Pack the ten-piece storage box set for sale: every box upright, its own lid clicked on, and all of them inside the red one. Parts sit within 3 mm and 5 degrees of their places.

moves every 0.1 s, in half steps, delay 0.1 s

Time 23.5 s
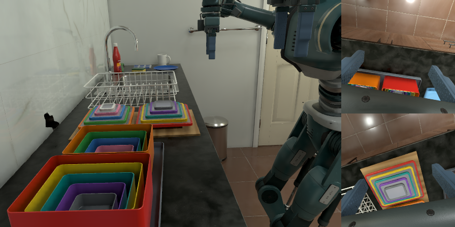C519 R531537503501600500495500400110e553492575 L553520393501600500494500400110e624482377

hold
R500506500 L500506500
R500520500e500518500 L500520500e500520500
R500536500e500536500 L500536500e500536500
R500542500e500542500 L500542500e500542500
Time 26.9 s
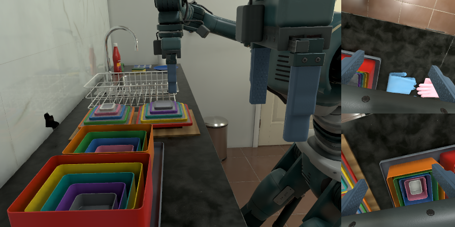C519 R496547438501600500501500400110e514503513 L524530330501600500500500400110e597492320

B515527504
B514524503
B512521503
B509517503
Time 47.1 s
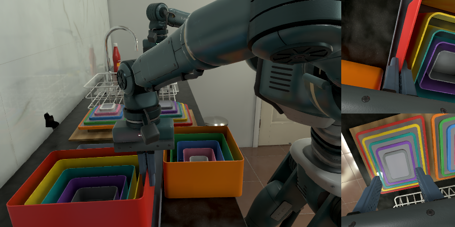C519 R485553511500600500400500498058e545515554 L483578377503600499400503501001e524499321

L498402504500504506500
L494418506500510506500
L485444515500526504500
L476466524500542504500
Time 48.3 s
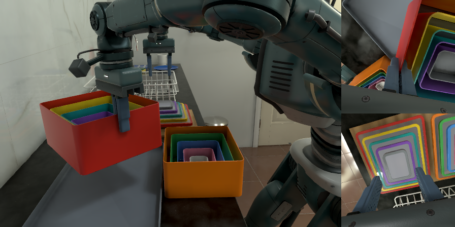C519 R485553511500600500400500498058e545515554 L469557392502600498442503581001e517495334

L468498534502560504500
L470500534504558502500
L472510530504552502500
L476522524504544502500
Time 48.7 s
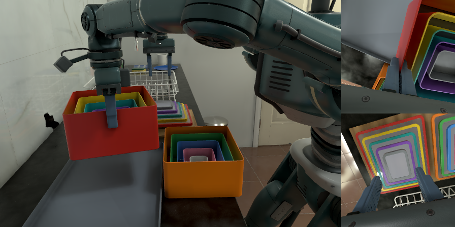C519 R485553511500600500400500498058e545515554 L462558399500600497488503599001e510499344

L485542515504526500500e489522509
L494562506504512500500e490526501
L498574502e492532493
L502576502e490536495
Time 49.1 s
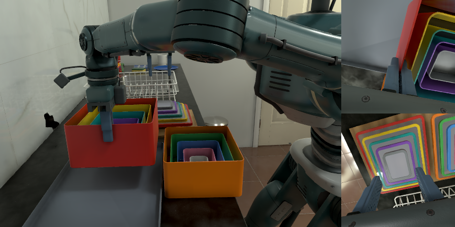C519 R485553511500600500400500498058e545515554 L459572401499600497501503600001e507505346

L502568502e492534495
L500556502e494530496
L500538500e496520496
L500520500
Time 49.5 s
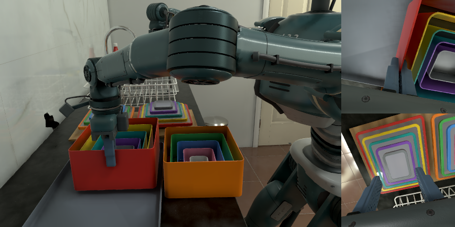C519 R485553511500600500400500498058e545515554 L459584401499600498501502600001e506511346

L502510500
hold
hold
L500502496498500500511
L500496494
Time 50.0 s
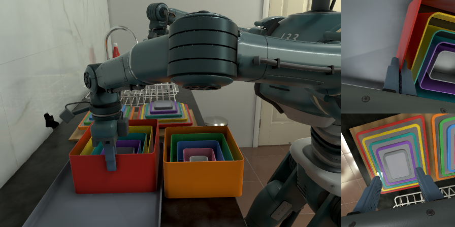C519 R485553511500600500400500498058e545515554 L460586401500600500501500600001e506512345

L500474496
L502450500
L506438502
L514436505
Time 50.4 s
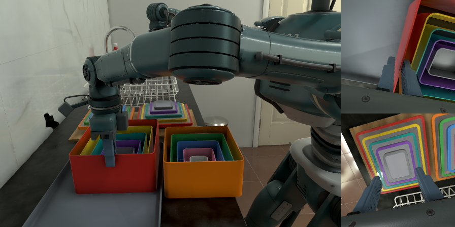C519 R485553511500600500400500498058e545515554 L460580401500600499501501600012e507509345

L531454512
L549474519
L572490529
L590498536
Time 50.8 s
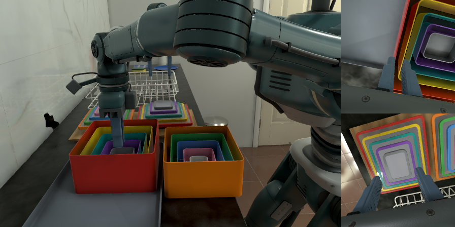C519 R485553511500600500400500498058e545515554 L466570403499600499501501600012e509503343

L600500539e510476499
L602502539e508474507
L601502541500502498500
L599500541
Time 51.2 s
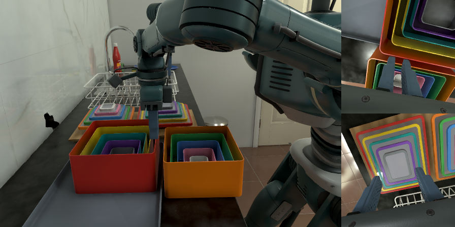C519 R485553511500600500400500498058e545515554 L488570412499600499501501600012e511498343

L598506539
L588512534
L559522524
L531528512
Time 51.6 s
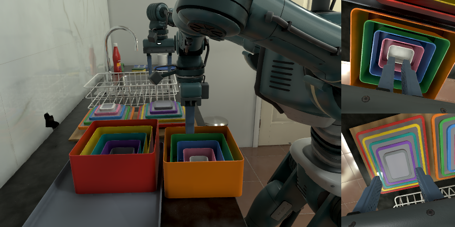C519 R485553511500600500400500498058e545515554 L511572420499600499502502600012e510495350

L512520505
hold
hold
L500500500
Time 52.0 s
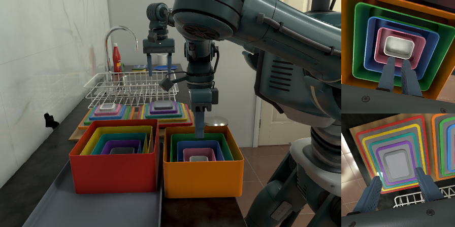C519 R485553511500600500400500498058e545515554 L513575422500600499502501600012e509496351

L500504500502502500525
L500520500
L502536502
L502552502
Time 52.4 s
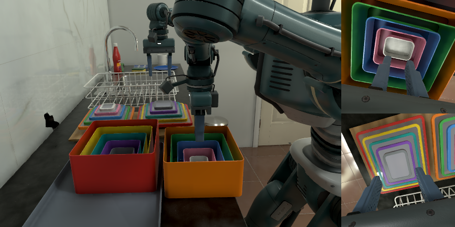C519 R485553511500600500400500498058e545515554 L513578422500600500503500600029e509497351

L500560502e487524513
L500560500e487528513
L498554500e489526511
L498540500502500500500e493520508
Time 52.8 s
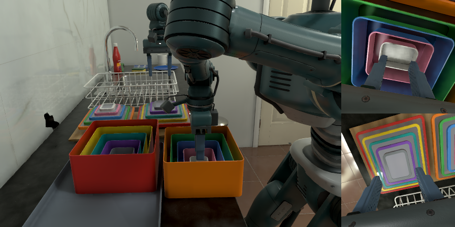C519 R485553511500600500400500498058e545515554 L513591422500600500503500600037e506503354

L500524500
L500510500
L500504500
hold
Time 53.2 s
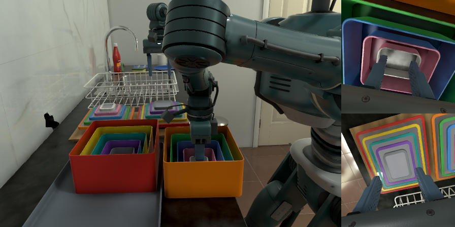C519 R485553511500600500400500498058e545515554 L513596422500600500503500600037e505506355

hold
L500500500500500500512
hold
hold
hold
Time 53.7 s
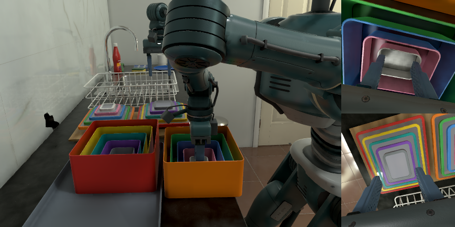C519 R485553511500600500400500498058e545515554 L513596422500600500503500600046e505506355

L500494500
L500472500
L500448500
L498422500
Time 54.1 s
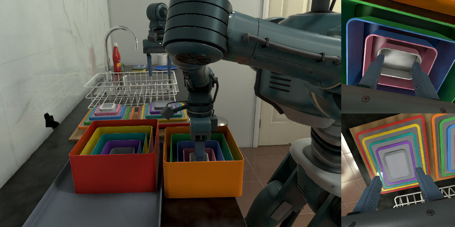C519 R485553511500600500400500498058e545515554 L513591422500600500503500600046e505505355

L494406502
L480410505
L462424505
L439446508
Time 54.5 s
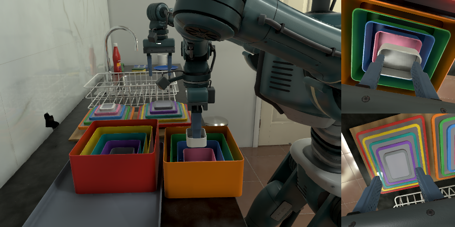C519 R485553511500600500400500498058e545515554 L510573423500600500503500600046e509496351

L421464513
L409484514
L399496515500498500500
L395500515e483518539
